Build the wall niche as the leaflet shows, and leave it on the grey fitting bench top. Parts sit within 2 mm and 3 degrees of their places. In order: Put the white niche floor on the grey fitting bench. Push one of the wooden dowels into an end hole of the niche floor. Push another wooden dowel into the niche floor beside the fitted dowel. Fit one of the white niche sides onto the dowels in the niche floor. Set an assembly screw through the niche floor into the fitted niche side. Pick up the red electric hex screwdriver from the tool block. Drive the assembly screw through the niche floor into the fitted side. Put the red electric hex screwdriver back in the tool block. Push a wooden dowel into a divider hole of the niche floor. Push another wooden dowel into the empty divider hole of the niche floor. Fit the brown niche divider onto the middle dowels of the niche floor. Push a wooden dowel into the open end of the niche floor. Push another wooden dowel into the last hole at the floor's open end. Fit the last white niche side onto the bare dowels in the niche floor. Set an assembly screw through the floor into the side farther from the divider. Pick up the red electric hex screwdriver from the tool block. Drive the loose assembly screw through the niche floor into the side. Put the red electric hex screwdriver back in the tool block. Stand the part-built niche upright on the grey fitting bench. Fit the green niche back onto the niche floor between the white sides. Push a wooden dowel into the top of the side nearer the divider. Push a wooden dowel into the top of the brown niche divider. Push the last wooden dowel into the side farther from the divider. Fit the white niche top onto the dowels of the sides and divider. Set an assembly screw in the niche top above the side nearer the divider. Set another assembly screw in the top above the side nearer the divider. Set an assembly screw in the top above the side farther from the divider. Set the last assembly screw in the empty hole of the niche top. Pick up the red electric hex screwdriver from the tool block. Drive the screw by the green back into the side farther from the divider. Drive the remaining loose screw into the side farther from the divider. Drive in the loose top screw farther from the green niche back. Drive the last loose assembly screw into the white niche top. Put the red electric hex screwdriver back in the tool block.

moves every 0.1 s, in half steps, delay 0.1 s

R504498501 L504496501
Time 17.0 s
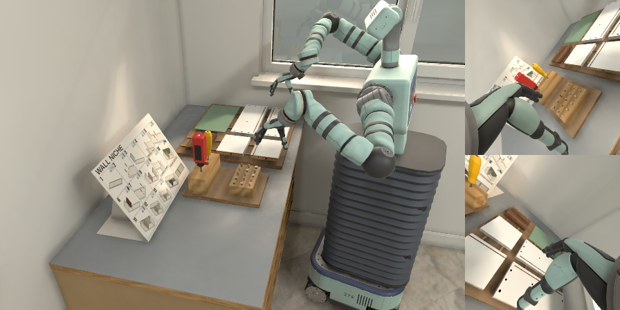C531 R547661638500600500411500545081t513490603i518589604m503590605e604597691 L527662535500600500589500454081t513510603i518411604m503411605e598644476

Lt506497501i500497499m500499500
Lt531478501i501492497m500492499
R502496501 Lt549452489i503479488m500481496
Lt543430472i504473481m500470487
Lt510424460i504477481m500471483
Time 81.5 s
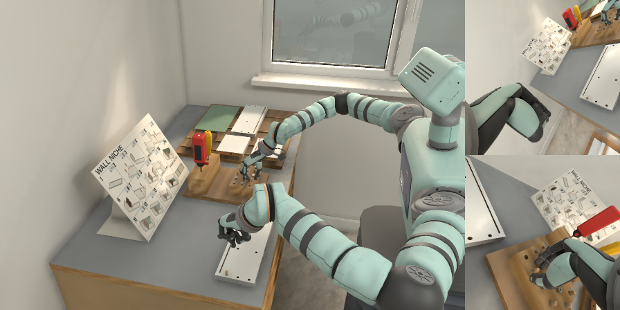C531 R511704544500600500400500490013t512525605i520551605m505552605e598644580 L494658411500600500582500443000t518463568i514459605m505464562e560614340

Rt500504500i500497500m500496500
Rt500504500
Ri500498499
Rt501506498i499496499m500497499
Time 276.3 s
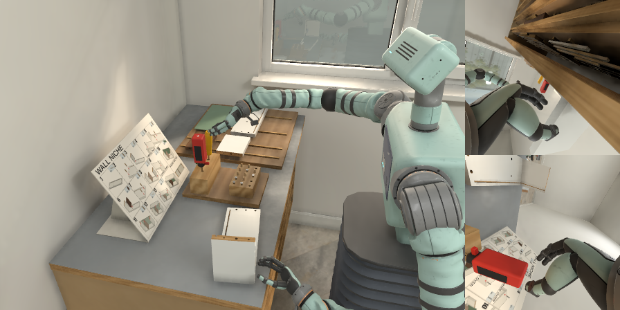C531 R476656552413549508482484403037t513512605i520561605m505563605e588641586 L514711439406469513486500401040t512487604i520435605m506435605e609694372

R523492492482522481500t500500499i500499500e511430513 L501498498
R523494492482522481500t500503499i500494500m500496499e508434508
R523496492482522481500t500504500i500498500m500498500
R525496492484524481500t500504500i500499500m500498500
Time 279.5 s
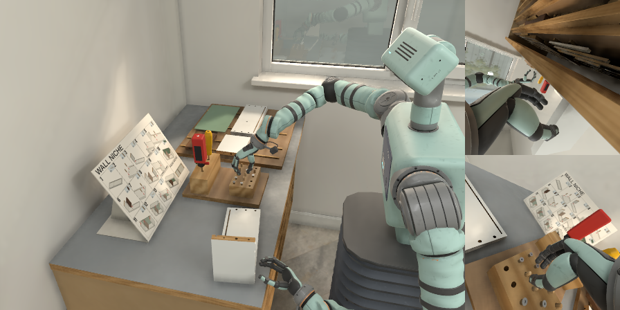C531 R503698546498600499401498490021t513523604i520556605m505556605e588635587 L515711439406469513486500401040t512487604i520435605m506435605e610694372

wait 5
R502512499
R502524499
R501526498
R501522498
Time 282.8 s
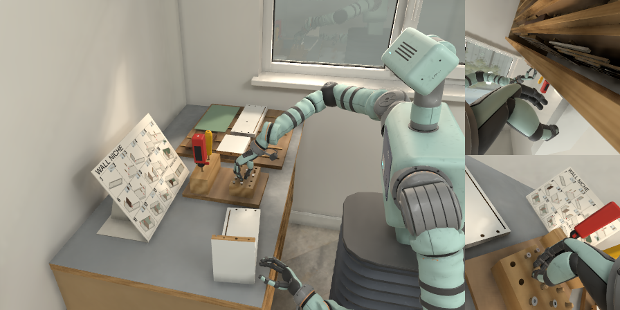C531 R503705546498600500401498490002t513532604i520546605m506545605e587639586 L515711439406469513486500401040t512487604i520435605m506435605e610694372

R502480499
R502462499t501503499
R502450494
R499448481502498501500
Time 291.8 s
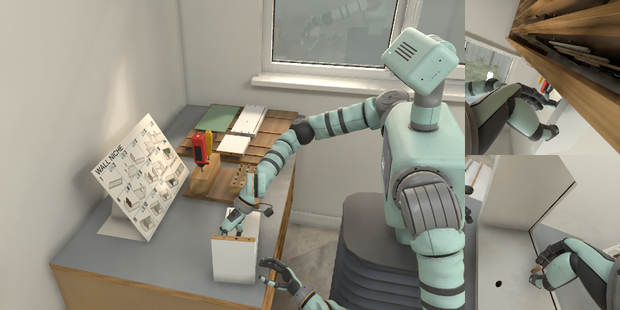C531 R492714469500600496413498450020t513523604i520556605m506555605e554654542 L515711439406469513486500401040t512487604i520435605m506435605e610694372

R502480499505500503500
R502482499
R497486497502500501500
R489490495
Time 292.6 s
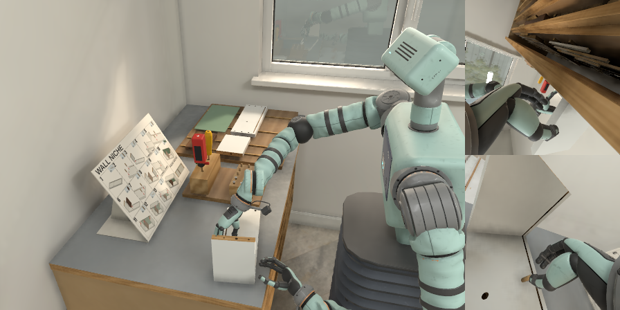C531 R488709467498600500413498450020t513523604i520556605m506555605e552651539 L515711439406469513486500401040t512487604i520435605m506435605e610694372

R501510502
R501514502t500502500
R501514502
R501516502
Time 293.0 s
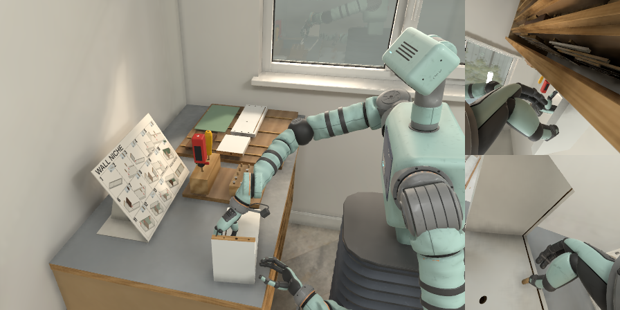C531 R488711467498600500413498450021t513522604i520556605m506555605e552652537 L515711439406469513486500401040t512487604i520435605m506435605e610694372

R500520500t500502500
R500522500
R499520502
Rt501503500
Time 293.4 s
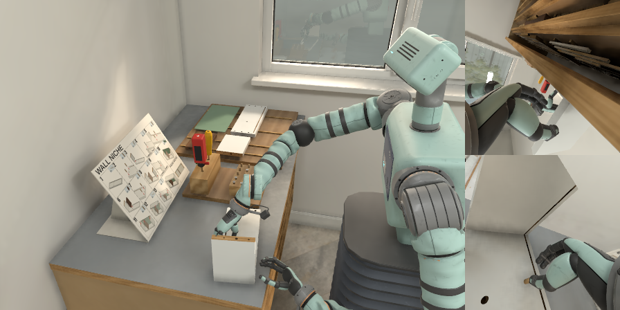C531 R488712467498600500413498450021t512522604i520556605m506555605e552653536 L515711439406469513486500401040t512487604i520435605m506435605e610694372

hold
R498518501499500502500
Rt502503500
hold
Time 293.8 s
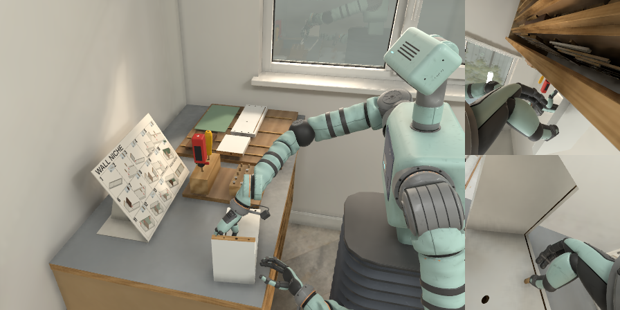C531 R488712467498600500413498450021t512522604i520556605m506555605e552653536 L515711439406469513486500401040t512487604i520435605m506435605e610694372

R499508504
R499486502
R502468515499502502500e500480525
R512460542499506502500t501502500e506474547 L502496501
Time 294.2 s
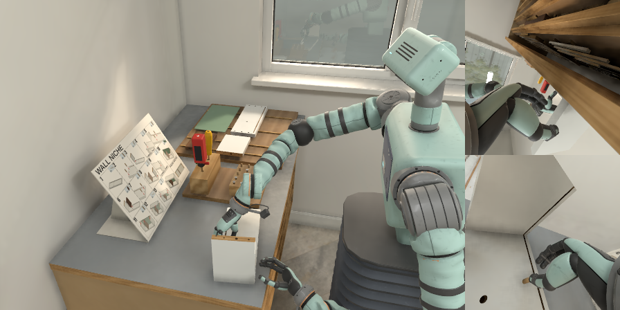C531 R488711467498600500413498450019t513524604i520556605m506555605e552652537 L514711439406470513486500401040t512487604i520435605m506435605e610694372

R521464570499510502500t500499500
R524476589498512499500t499498500
R524486599498512499500
R523488601500514500500
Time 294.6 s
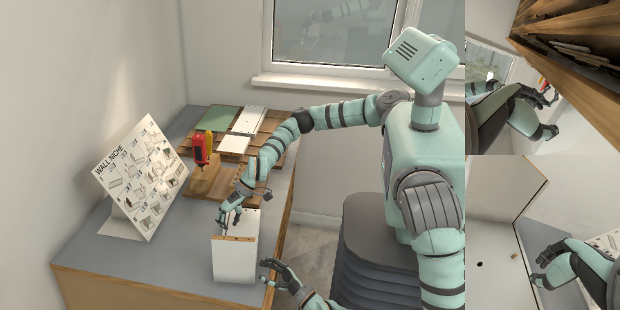C531 R491705484497600500410497457019t513524604i520556605m506555605e555648551 L515711439406469513486500401040t512487604i520435605m506435605e610694372

R522488599501514498500
R522488599501514498500
R524486599500514500500
R524486599500514500500e549474558
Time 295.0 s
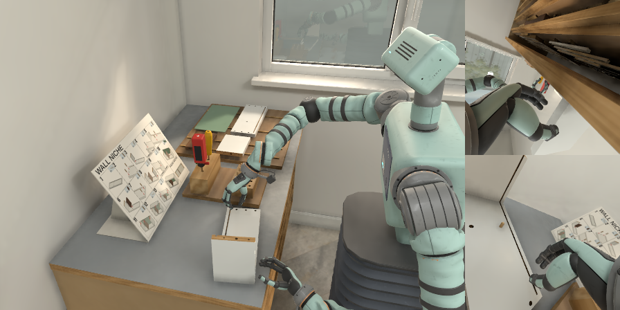C531 R496702506497600500405497467020t513523604i520556605m506555605e566645567 L515711439406469513486500401040t512487604i520435605m506435605e610694372

R524488599501514498500e550470554
R522486599500514500500e551474549
R522486599500514500500e555474543
R524488599501514498500e554472539
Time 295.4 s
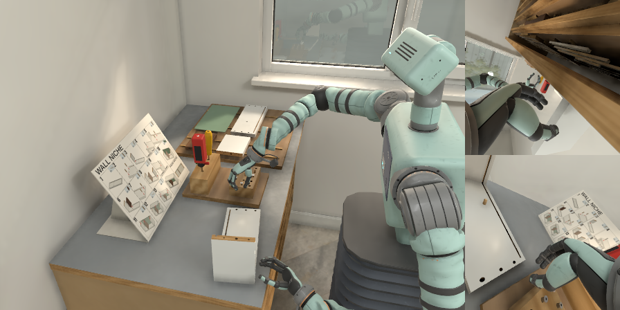C531 R500700529497600500403497478020t513523604i520556605m506555605e577640580 L515711439406469513486500401040t512487604i520435605m506435605e610694372

R521488592500514500500
R519488584500512500500
R516488566500510500500
R511492544500508500500
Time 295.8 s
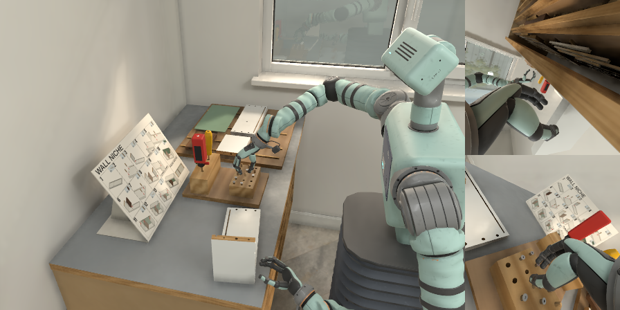C531 R505698549497600500401497488020t513523604i520556605m506555605e589634588 L515711439406469513486500401040t512487604i520435605m506435605e610694372

R506496524
R503496511
R502498501
hold
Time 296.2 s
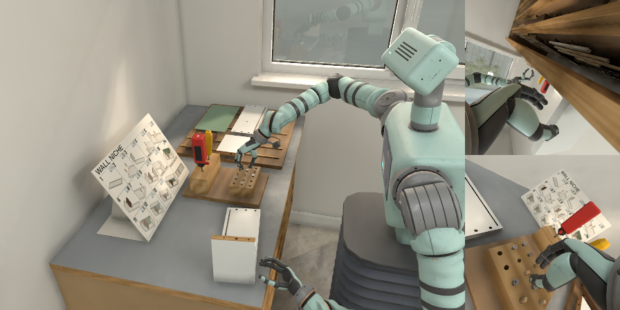C531 R506697554497600500401497490020t513523604i520556605m506555605e593632589 L515711439406469513486500401040t512487604i520435605m506435605e610694372

hold
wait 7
R501496496
hold
hold
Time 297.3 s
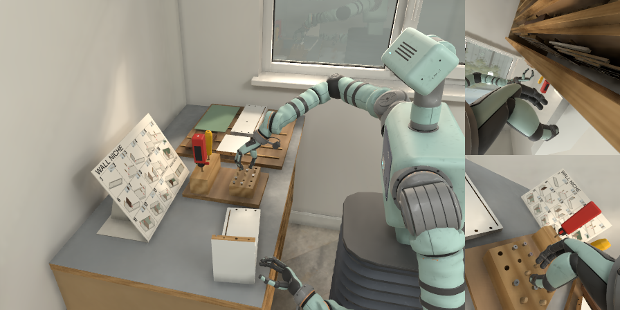C531 R506697553497600500401497490020t513523604i520556605m506555605e592632589 L515711439406469513486500401040t512487604i520435605m506435605e610694372

hold
R500506500
R498516499
R498520499
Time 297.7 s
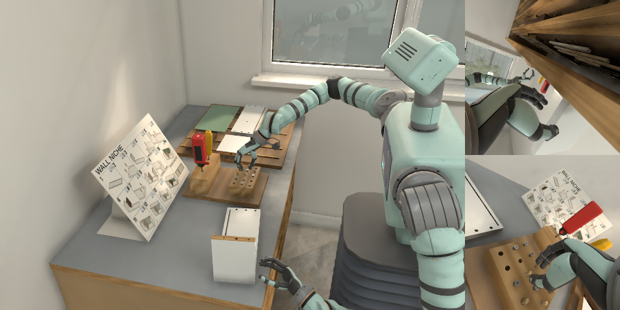C531 R505699553497600499401497490020t513523604i520556605m506555605e592633589 L515711439406469513486500401040t512487604i520435605m506435605e610694372

R501520498
R501518498
R500514500
R502506499
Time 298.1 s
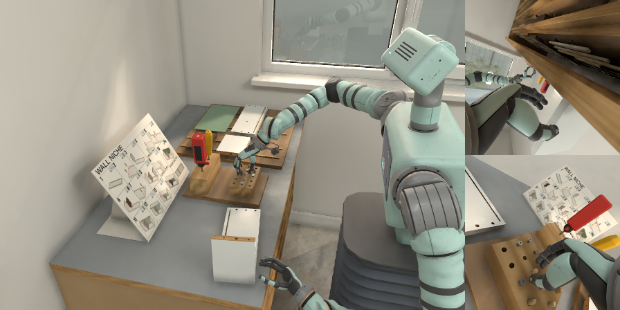C531 R505704553497600500401497490020t513523604i520556605m506555605e591636588 L515711439406469513486500401040t512487604i520435605m506435605e610694372

R502500499
Rm500501501
hold
Rt500502500i500498500m500498500
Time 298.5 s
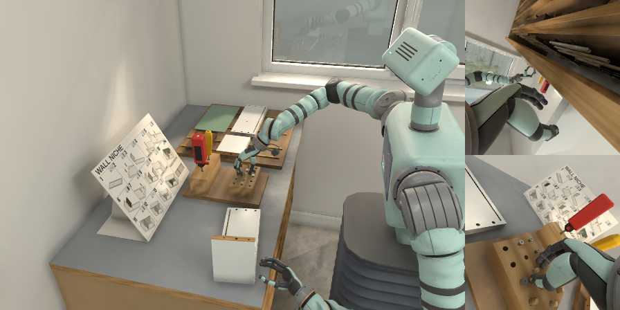C531 R505704553497600500401497490020t513523604i520556605m506555605e591636588 L515711439406469513486500401040t512487604i520435605m506435605e610694372

Rt500504500i500496500m500495500
Rt500504500
Rt500504500i500496500m500496500
Rt500504500i500496500m500496500
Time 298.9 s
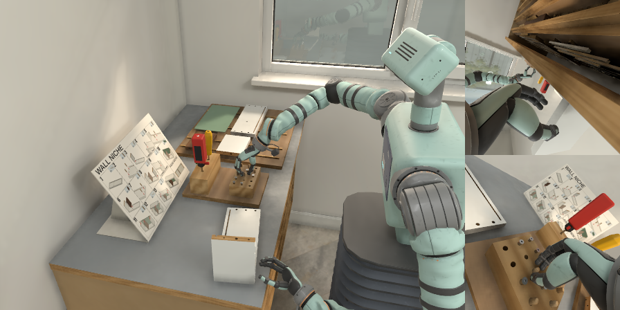C531 R505704553497600500401497490012t513526604i520552605m506551605e591637588 L515711439406469513486500401040t512487604i520435605m506435605e610694372

Rt500504500i500496500
Rt500501500i500499500m499500500
Rt500504499i500498499m499498499
Rt500501500i500498500m500499500
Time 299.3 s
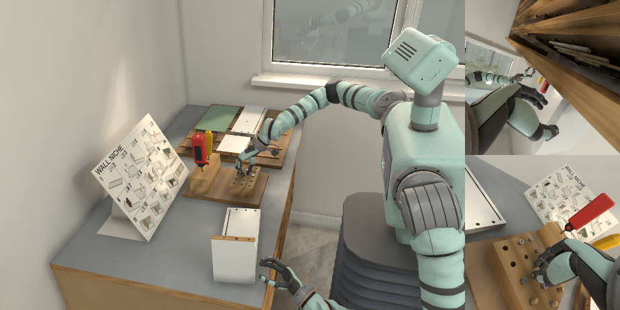C531 R505704553497600500401497490006t513530604i520549605m505548605e591636588 L515711439406469513486500401040t512487604i520435605m506435605e610694372

Rt500502500i500499500m500499500
Rt500505498i500498499m500498499
Rt500504498i500499499
Rt500502500m500499500
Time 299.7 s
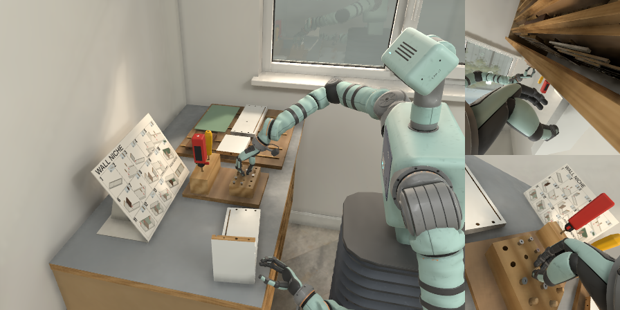C531 R505704553497600500401497490002t513532604i520548605m505546604e591636588 L515711439406469513486500401040t512487604i520435605m506435605e610694372

Rt500501500
Ri500498500
Rt501503499m500499500
hold
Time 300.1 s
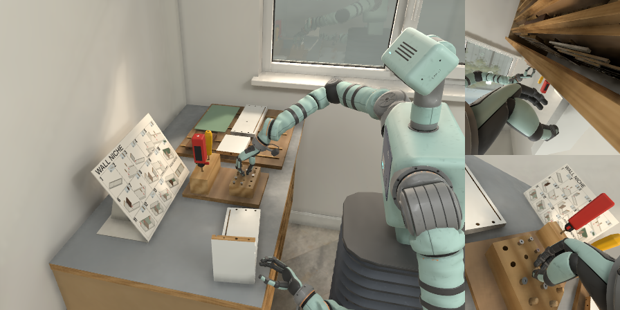C531 R505704553497600500401497490002t513532604i520547605m505546605e591636588 L515711439406469513486500401040t512487604i520435605m506435605e610694372

R501494498t501504499m500498499
R502480499i499498499
R502464499
R503452495i499497499
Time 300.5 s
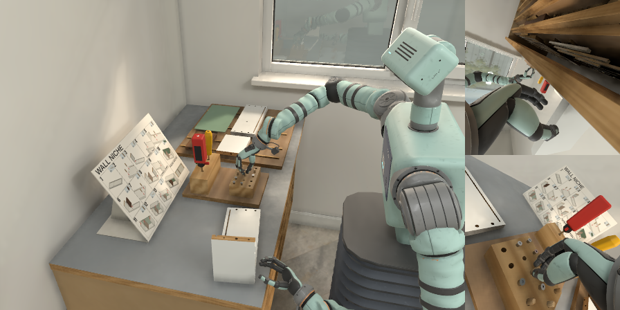C531 R505702553497600500401497490001t513533604i520547605m505545604e591636588 L515711439406469513486500401040t512487604i520435605m506435605e610694372

R504450485500498500500
R502470453502492501500t500503499
R500498419501488498500
R500510407501486498500
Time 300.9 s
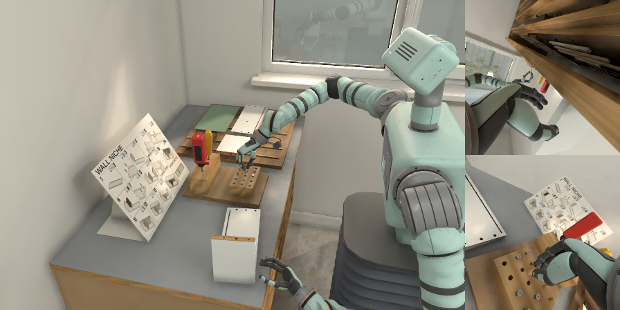C531 R505695546497600500401497486001t513533604i520547605m505545604e591632589 L515711439406469513486500401040t512487604i520435605m506435605e610694372

R502514405500484500500e459522475
R503514403499484502500e458524472
R503514403499484502500
R502516405500486500500
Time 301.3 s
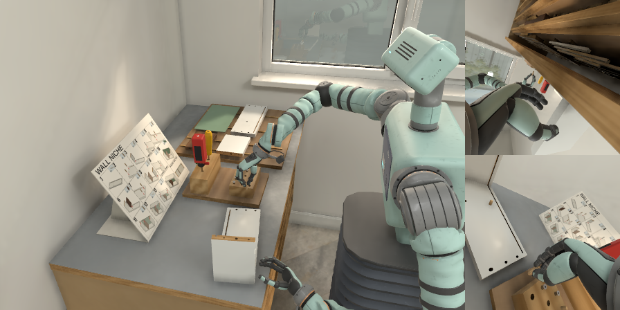C531 R505698525497600500403497475001t513533604i520547605m505545604e581637583 L515711439406469513486500401040t512487604i520435605m506435605e610694372

R502514405500486500500
R502514405500484500500
R502514405500484500500
R502514405500484500500
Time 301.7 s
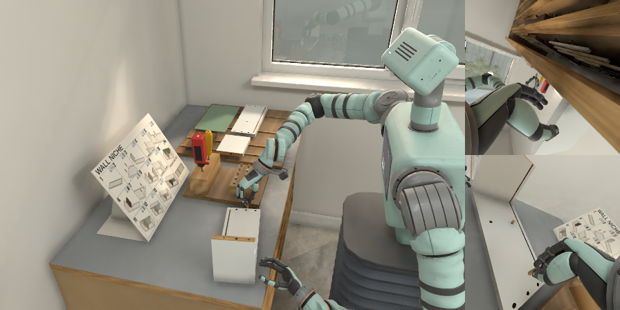C531 R505702504498600500407498464001t513533604i520547605m505545604e571644574 L515711439406469513486500401040t512487604i520435605m506435605e610694372

R502514405500484500500
R504514406500486500500
R504514408499486502500e463516436
R503512418499486502500t501505499m500498499e470512442
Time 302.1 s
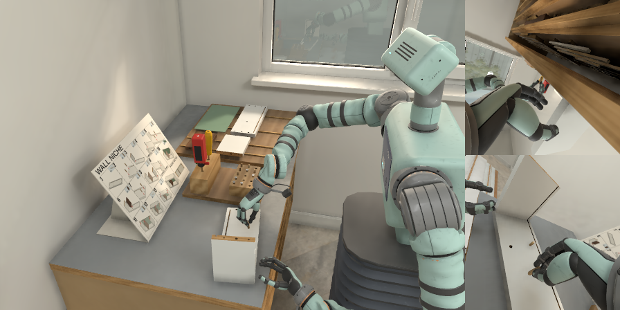C531 R506706483498600500412498453001t513533604i520547605m505545604e562650561 L515711439406469513486500401040t512487604i520435605m506435605e610694372

R501508432500488500500t501505498i499496499
R503506451500492500500t501504499i499497499
R502502468499494502500t501503499m500499500
R502500484i500497499
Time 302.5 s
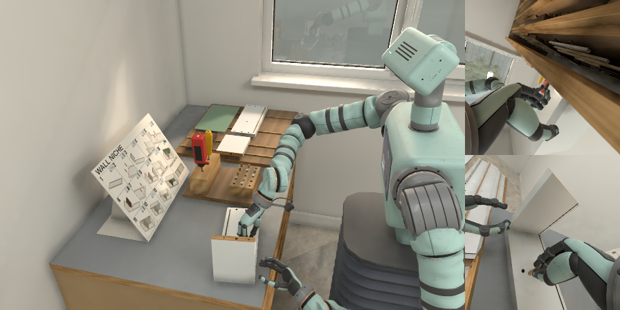C531 R506709469498600501416498446000t513533604i520547605m505544604e556652549 L515711439406469513486500401040t512487604i520435605m506435605e610694372

hold
Rt500503499
Rt500502499
hold
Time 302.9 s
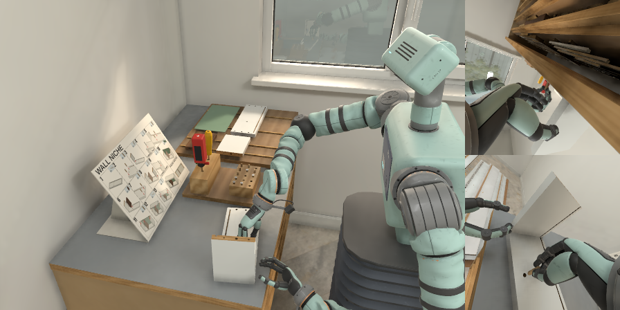C531 R506709467497600500416498445000t513533604i520547605m505544604e556653548 L515711439406469513486500401040t512487604i520435605m506435605e610694372

Rt500502500i499498500
hold
Rt501504499i499498499
Rt501503499
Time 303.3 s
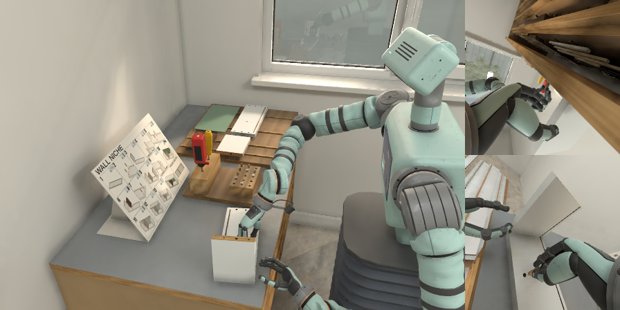C531 R506709468497600500416498445001t513532604i520547605m505544604e556653548 L515711439406469513486500401040t512487604i520435605m506435605e610694372

hold
hold
Ri500498500
hold
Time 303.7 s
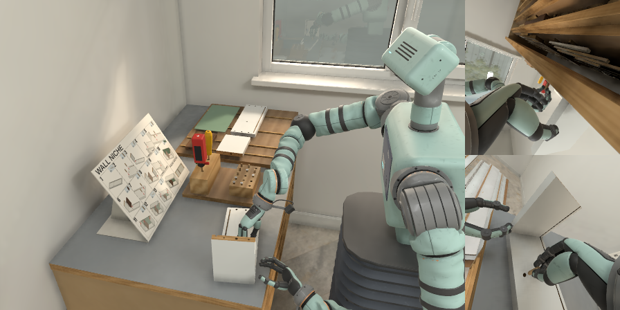C531 R506709468497600500416498445001t513532604i520547605m505544604e556653548 L515711439406469513486500401040t512487604i520435605m506435605e610694372

Ri500497500
R503496503t500502500
Rt500501500i499498499
Rm500500501
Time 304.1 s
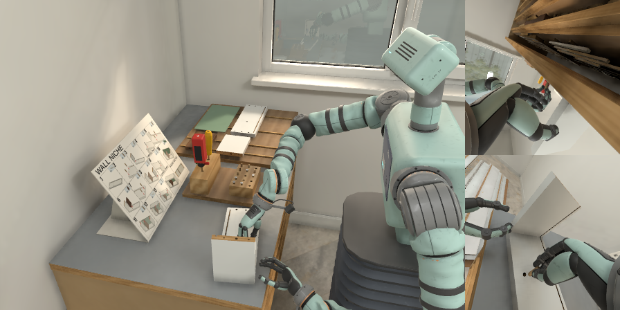C531 R506709468497600500416498445001t513532604i520547606m505544604e556653548 L515711439406469513486500401040t512487604i520435605m506435605e610694372

R502498501
hold
R502498501498500499500t500501500i500499500m500501500
R502500501496500499500
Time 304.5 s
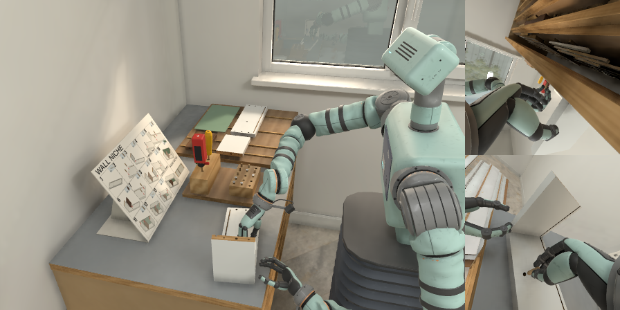C531 R506709468497600500416498445001t513532605i520547605m505544605e556653548 L515711439406469513486500401040t512487604i520435605m506435605e610694372

R503500503494500498500
R503500503494500498500
R504502501494500498500
hold
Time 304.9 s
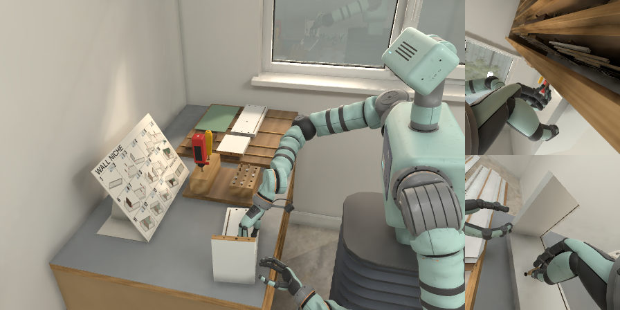C531 R506710468499600496416497445002t513532605i520547606m505545605e557654549 L515711439406469513486500401040t512487604i520435605m506435605e610694372

R504500501496500501500
R504500501494500500500
R503502503494500498500
R501502502494500498500
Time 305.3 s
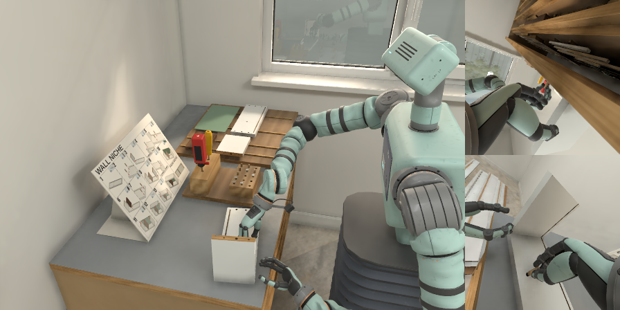C531 R506710468499600492416495446002t513532605i520547606m505545605e558655550 L515711439406469513486500401040t512487604i520435605m506435605e610694372

R502500501
R502502501498500499500
R500502500498500499500
R500502500
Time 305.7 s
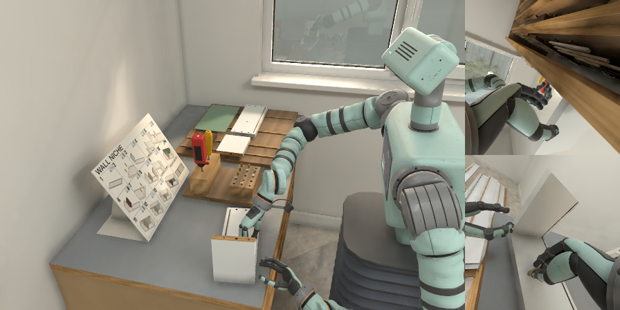C531 R506712468500599490416494446002t513532605i520547606m505545605e559656551 L515711439406469513486500401040t512487604i520435605m506435605e610694372

R500504500
R502506501
R501504502
hold
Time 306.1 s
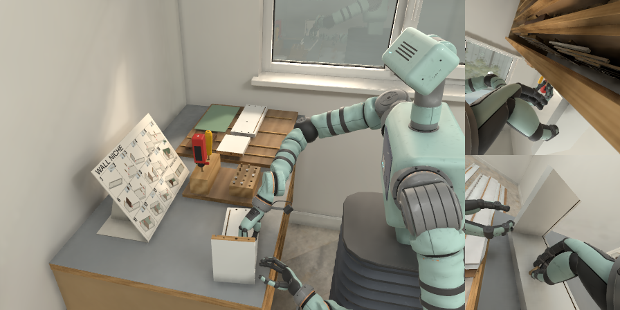C531 R506713468500599489416494446002t513531605i520547606m505545605e559657550 L515711439406469513486500401040t512487604i520435605m506435605e610694372

hold
R502498501
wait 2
Rt500501500i500499500
Rt500499500i500499500
Ri500501500m500501500
Rt500498500i500502500m500502500
Rt500497500i500503500m500503500
Rt500497500i500503500m500504500
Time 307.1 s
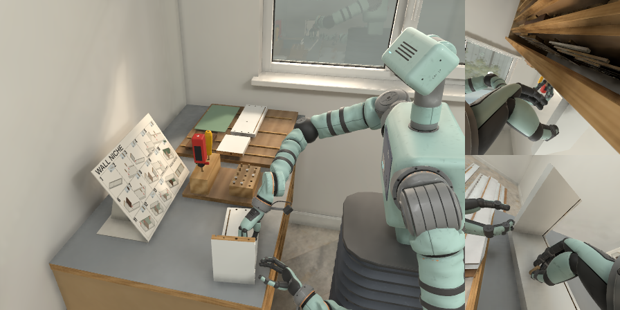C531 R506713468500599490416494446005t513530605i520549606m505546605e559657550 L515711439406469513486500401040t512487604i520435605m506435605e610694372

Rt500493499i500507499m500508500
Rm500507500
Rt500496500i500504500
hold
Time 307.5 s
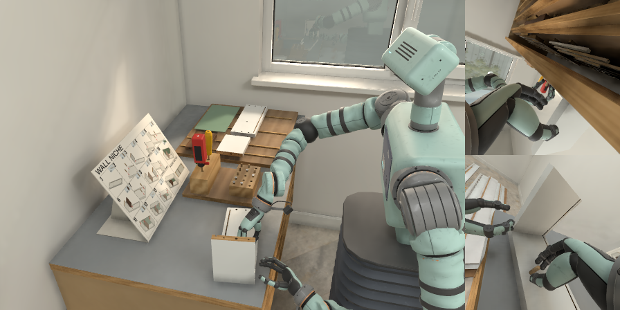C531 R506713468500599490416494446018t513523604i520555605m505554605e559657550 L515711439406469513486500401040t512487604i520435605m506435605e610694372

Rm500501500
hold
R502494501
R502490501504500501500
R502488499508500502500
R502488499508500502500
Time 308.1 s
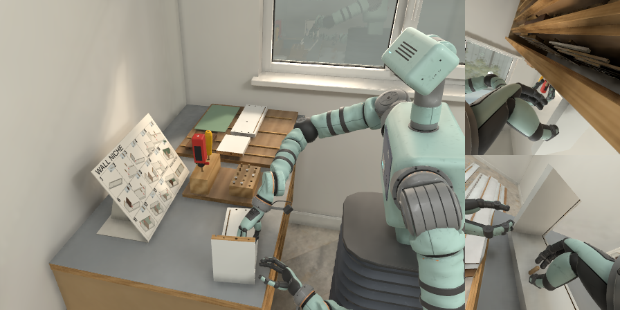C531 R506713468500600491416495446020t513523605i520555606m505555605e559657550 L515711439406469513486500401040t512487604i520435605m506435605e610694372

R502488499508500502500
R504488499508500502500
R504488499508500502500
R502490501506500502500
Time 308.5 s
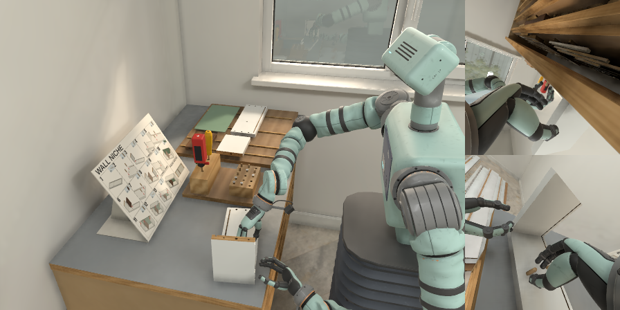C531 R506711468498600497416497446020t513523605i520555606m505555605e557655549 L515711439406469513486500401040t512487604i520435605m506435605e610694372

R497490497504500501500
R490492491
R486496490
R488500491
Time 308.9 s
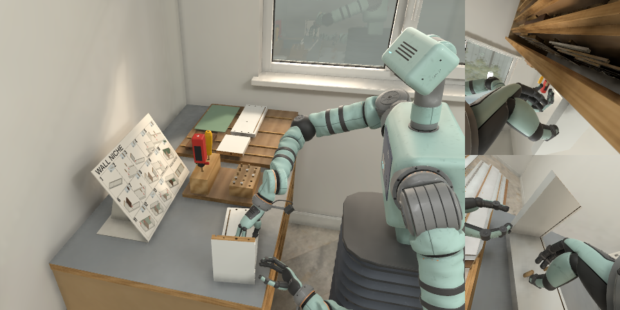C531 R505709467497600500416498445020t513523605i520555606m505555605e556654547 L515711439406469513486500401040t512487604i520435605m506435605e610694372

R493504494
R498508499
R502510501
R502512501t500501499
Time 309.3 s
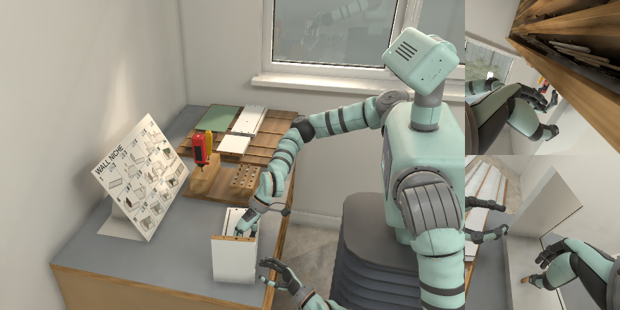C531 R503710466497600500416498445021t513522605i520555606m505555605e555654545 L515711439406469513486500401040t512487604i520435605m506435605e610694372

R502516501
R499518502
R499518502
R501518502t500502500
